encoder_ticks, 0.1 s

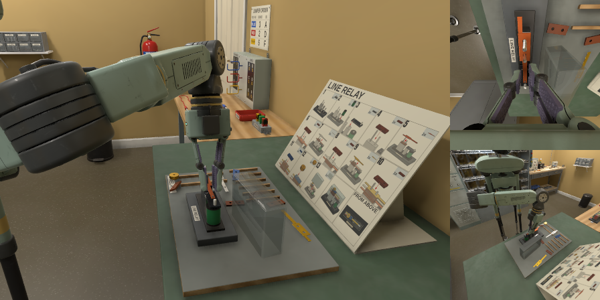R joints 41 111 -78 114 -74 105 -31, 637 89 959, 7 -25 -97, 96 28 0, 14. Torso joints 619. Base. Camera 696 -510 1266, -5 93 -37, 100 5 1
2510,3308,1160,3347,1210,3239,1696,14,619,0,0,2048

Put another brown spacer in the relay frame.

2504,3335,1194,3322,1245,3265,1690,14,619,0,0,2048
